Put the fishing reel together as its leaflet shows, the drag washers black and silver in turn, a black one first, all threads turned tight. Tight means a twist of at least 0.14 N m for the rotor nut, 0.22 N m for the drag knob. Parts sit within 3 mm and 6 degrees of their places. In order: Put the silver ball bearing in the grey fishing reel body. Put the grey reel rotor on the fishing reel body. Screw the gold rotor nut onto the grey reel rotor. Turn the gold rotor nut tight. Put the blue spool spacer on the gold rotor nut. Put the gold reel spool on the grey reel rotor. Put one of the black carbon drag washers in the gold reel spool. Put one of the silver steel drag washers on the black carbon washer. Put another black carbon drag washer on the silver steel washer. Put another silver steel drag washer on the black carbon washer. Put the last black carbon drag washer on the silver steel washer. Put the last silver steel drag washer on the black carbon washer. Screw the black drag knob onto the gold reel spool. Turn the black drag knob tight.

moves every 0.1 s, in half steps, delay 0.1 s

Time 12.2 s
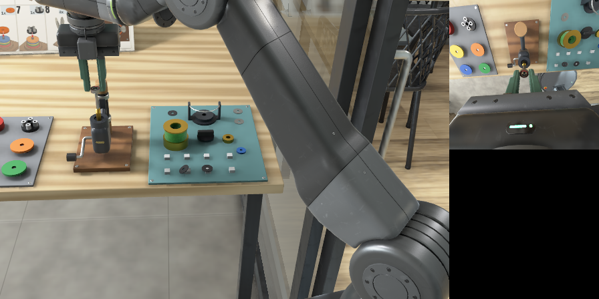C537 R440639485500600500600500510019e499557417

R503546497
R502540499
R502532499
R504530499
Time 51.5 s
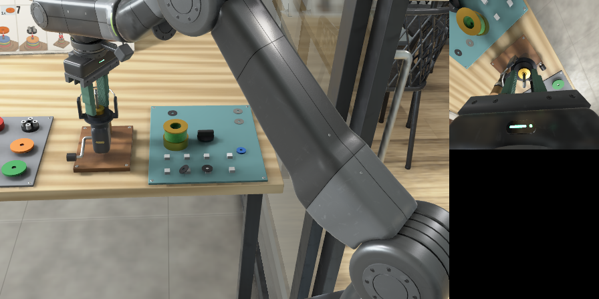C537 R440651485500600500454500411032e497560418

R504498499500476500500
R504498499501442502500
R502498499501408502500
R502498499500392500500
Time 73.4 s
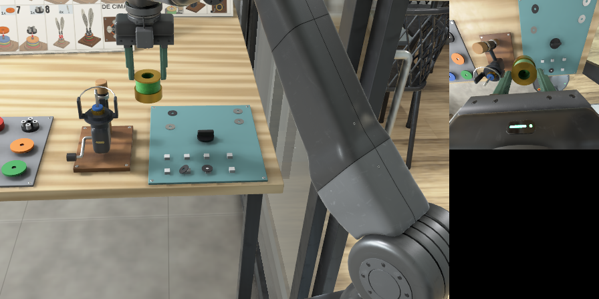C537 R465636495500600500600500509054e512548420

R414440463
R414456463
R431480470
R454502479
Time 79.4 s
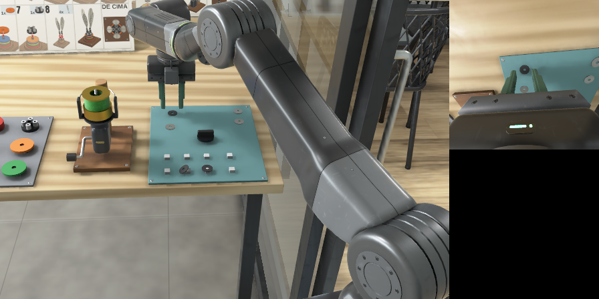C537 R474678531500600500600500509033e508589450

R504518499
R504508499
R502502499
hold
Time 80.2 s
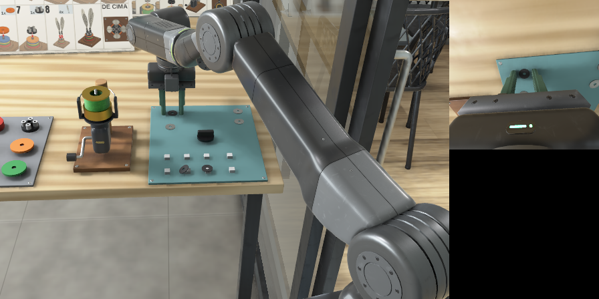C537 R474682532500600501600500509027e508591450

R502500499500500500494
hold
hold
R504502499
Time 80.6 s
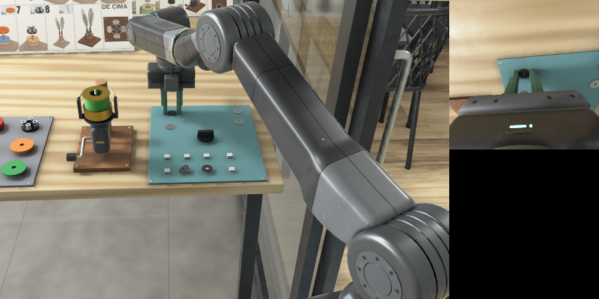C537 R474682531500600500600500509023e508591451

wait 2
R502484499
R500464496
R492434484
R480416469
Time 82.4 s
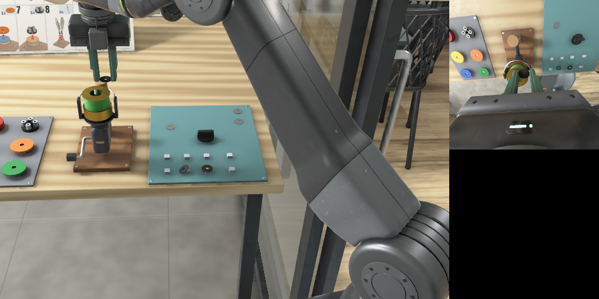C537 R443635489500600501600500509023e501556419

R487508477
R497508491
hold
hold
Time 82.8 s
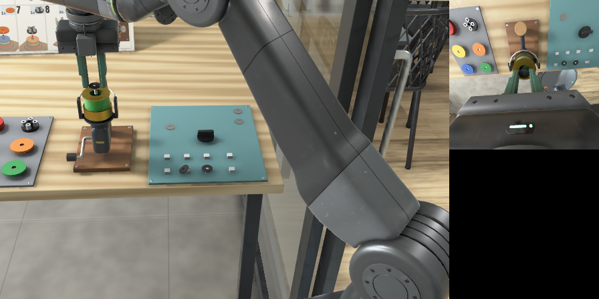C537 R440636484500600500600500509023e499556416

hold
R504506499
R504514500
R504516500
R502514499
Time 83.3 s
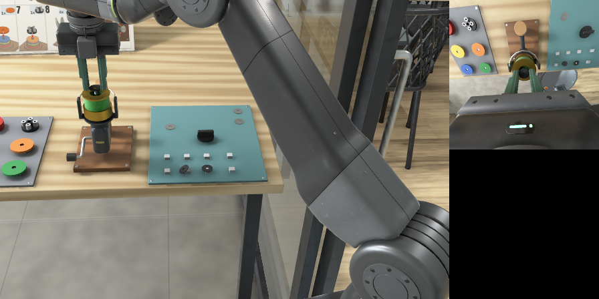C537 R440638484500600500600500509023e499556416

hold
R502500499
hold
hold
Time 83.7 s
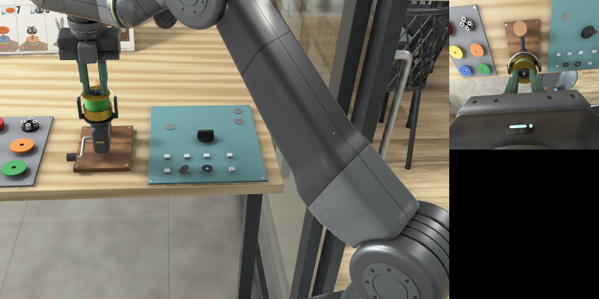C537 R440640485500600500600500509023e499557417

hold
hold
R504498499500500500510
R504498499500500500507
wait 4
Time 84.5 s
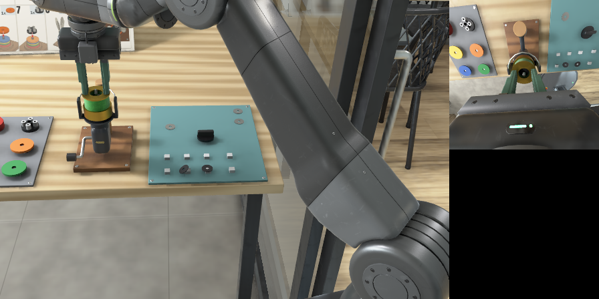C537 R440640485500600500600500509030e499557417

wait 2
R502486499500500500503
R504472500
R517470511
R532478524
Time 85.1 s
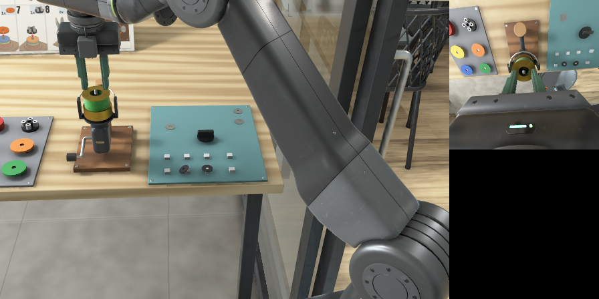C537 R440637485500600500600500509030e499556417

R550498543
R563518556
R570538562
R570550562
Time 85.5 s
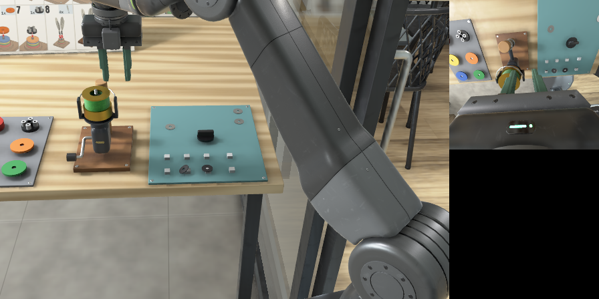C537 R451638495500600500600500509033e503556421

R566558557
R562564554
R557572550
R553578545
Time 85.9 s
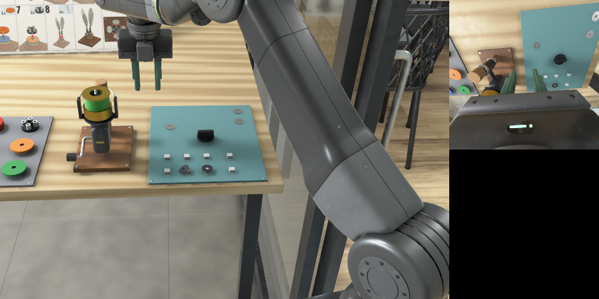C537 R465652508500600500600500509033e507561430

R544584537
R536584529
R524572519
R514556510
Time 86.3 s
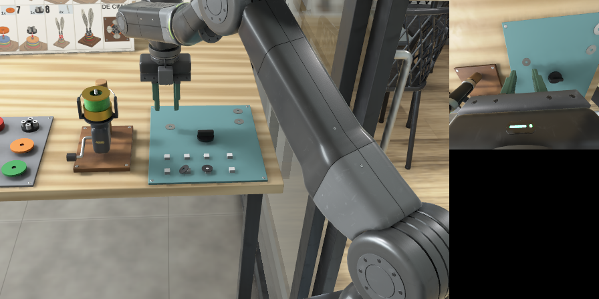C537 R473670515500600500600500509033e509569439

R505534502
R502518499
R502506499
hold
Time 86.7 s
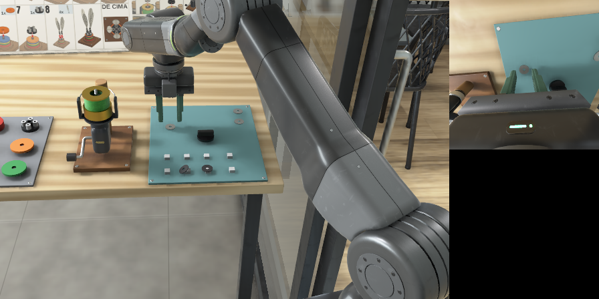C537 R474677516500600500600500509033e508574442

hold
R501508497
R501520497
R502524499
R502518499
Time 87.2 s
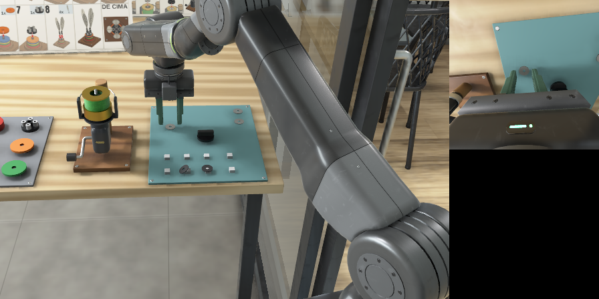C537 R474679516500600500600500509033e508575442

hold
hold
R502500499501500502491
hold
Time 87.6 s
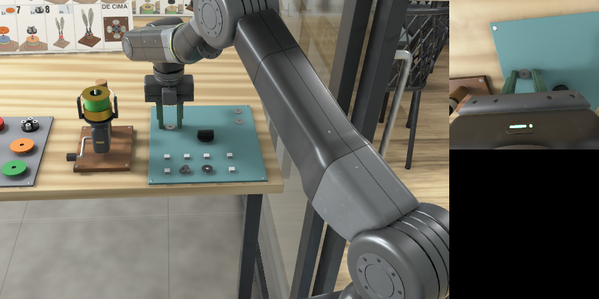C537 R474682516500600500600500509033e507577443

hold
hold
hold
hold
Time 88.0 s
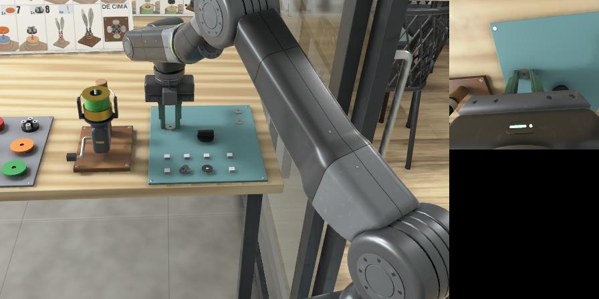C537 R474682516500600500600500509024e507576443

R501500497500500500496
hold
R501502497500498500497
hold
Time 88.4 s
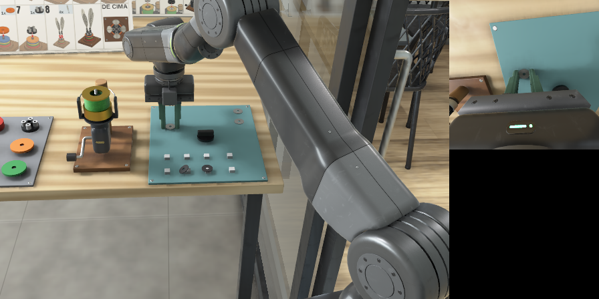C537 R474682516500600500600500509022e507576443

hold
R502486499
R501468497
R498436494
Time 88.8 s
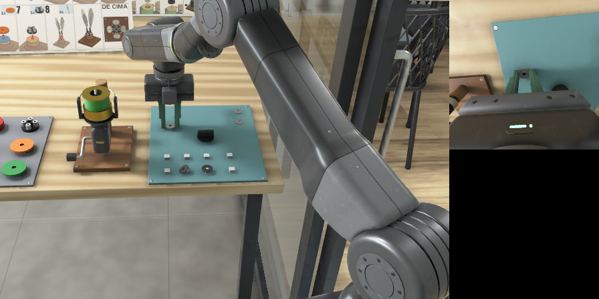C537 R474680516500600500600500510022e507576443

R491414488
R480402480
R469404469
R462410461
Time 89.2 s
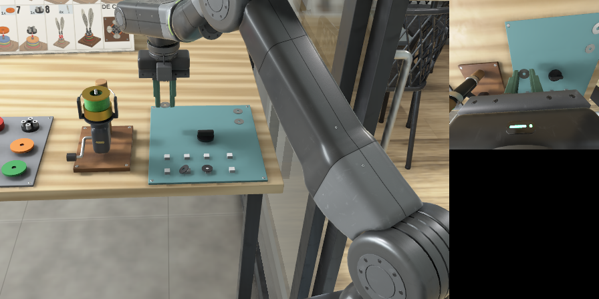C537 R471663513500600500599500510022e509568438

R456416455
R449424448
R443430444
R439436439
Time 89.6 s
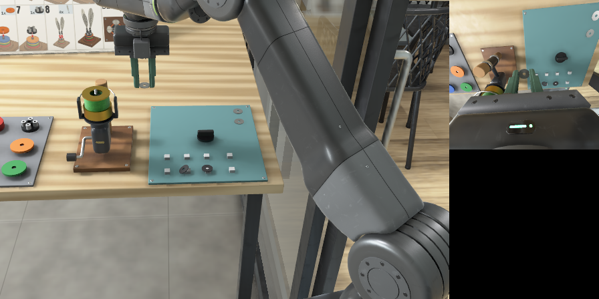C537 R460645503500600501600500510022e507559429

R437444438
R436456436
R439472437
R452492451
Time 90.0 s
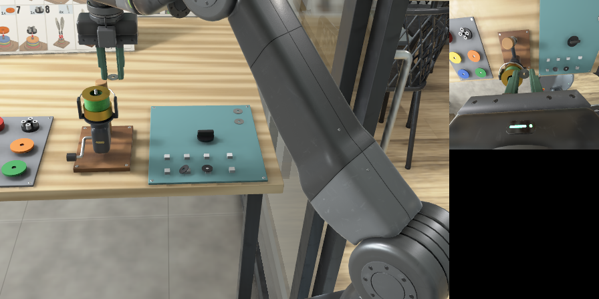C537 R446635490500600500600500510022e503555420

R472506470
R488512485
R498508494
hold
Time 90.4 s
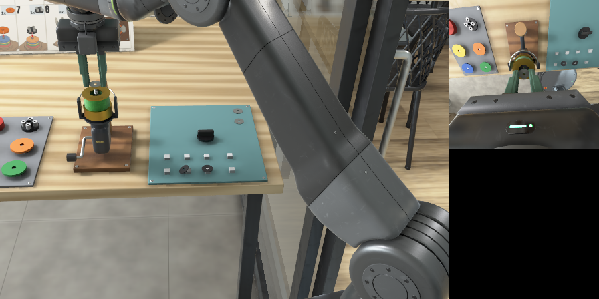C537 R440636485500600500600500510022e499556416

R504500499
hold
hold
R502506499
R502514499500502500500
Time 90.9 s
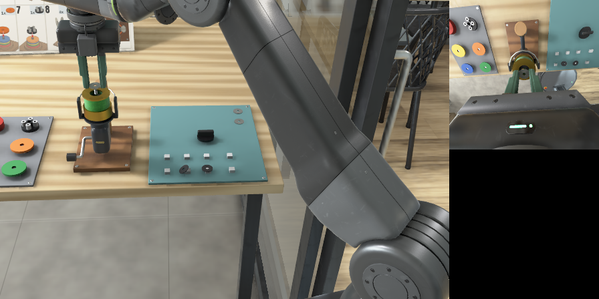C537 R440637485500600500600500510022e499556416

R502516499
R504514499
hold
hold
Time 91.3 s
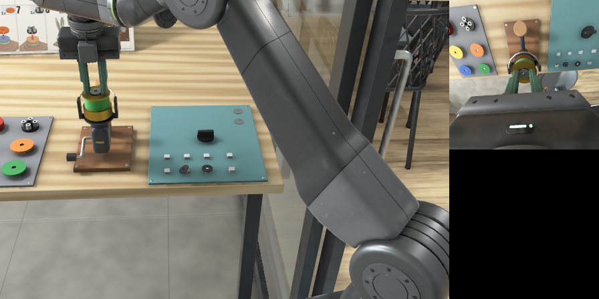C537 R440640485500600500600500509022e499557417

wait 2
R501498497500500500510
R501498497500500500508
R502500499
hold
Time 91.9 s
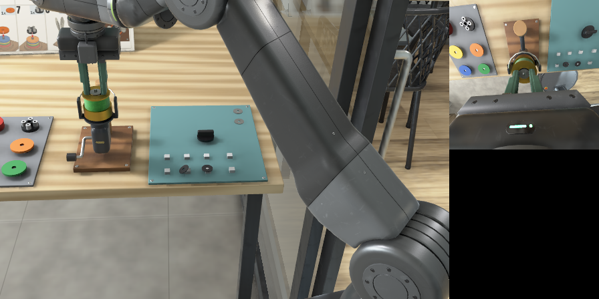C537 R440640484500600500600500509028e499557417

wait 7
R504498499
hold
hold
hold
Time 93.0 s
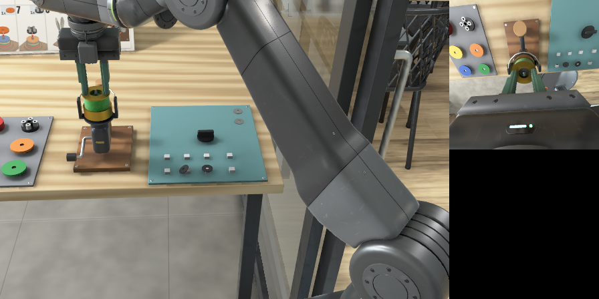C537 R440640485500600500600500509030e499557417

R504484499500500500503
R508472499
R528470494
R552482490
R580502486
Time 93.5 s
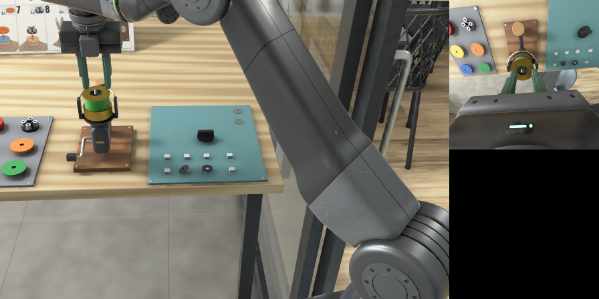C537 R442637484500600500600500509033e501554416

R598524483
R605538483
R603544484
R601552484
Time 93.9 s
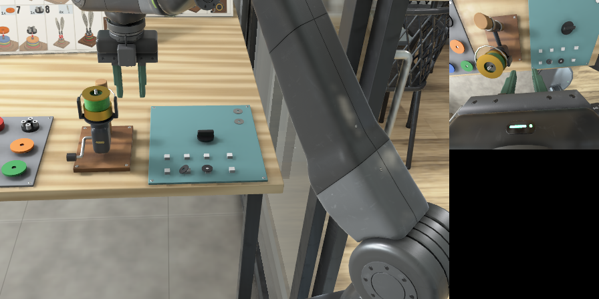C537 R461641481500600500600500509033e511544413

R596556484
R592562483
R588568485500500500500
R582576485
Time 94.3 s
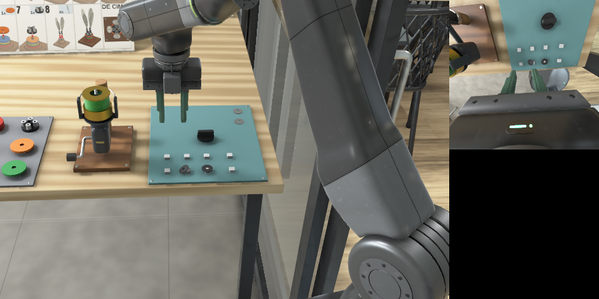C537 R481653478500600500600500509033e519540413

R572578488
R550570492
R530556493
R515536494
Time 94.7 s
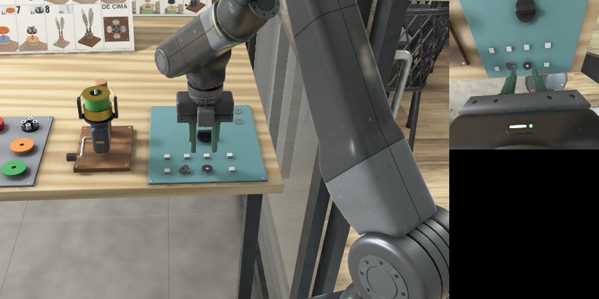C537 R496669476500600500600500509033e521542419

R506518498
R502508499
hold
hold
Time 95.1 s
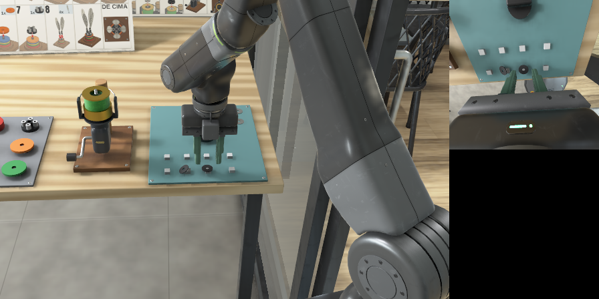C537 R498675475500600500600500509033e520544421

hold
hold
hold
R499498498
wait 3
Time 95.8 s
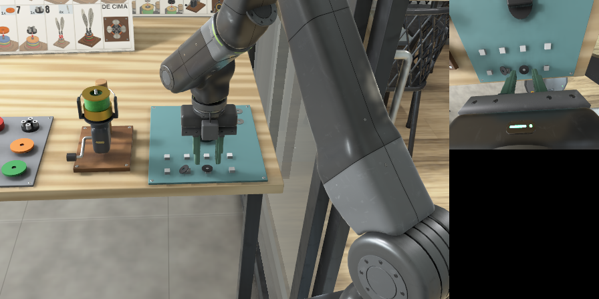C537 R497675475500600500600500509033e519544421

R502508499
R502520499
R502524499
R501518497
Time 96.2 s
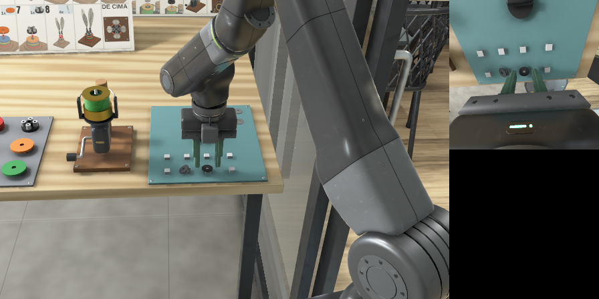C537 R497678475500600500600500509033e519546422

R501510497
hold
hold
R502498499500500500491
hold
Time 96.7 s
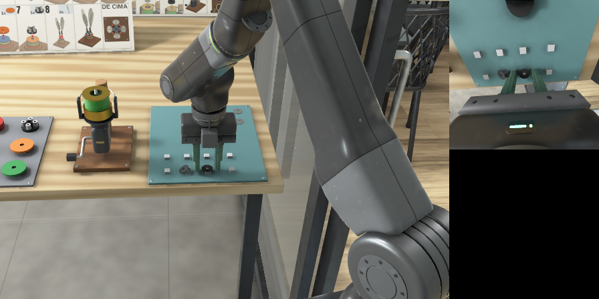C537 R497680475500600500600500509033e518547423

hold
hold
R502500499500500500494
hold
